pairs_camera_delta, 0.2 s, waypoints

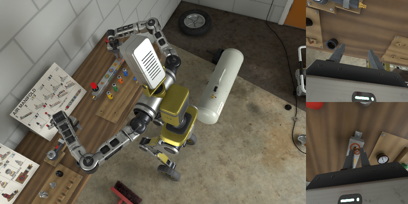R -251 -340 1813, 12 49 86, 99 -8 -9, 19. L -452 184 1439, 12 50 86, 46 -80 40, 70. Base. Camera 2234, -12 -50 -86

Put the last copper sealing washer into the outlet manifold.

R: position x=-6 y=+1 z=+4 rotation rx=-0.1 ry=-0.7 rz=-0.1 grip=-9 | L: position x=+1 y=-1 z=+0 | base forward=+0 left=+0 turn_left=+0.0
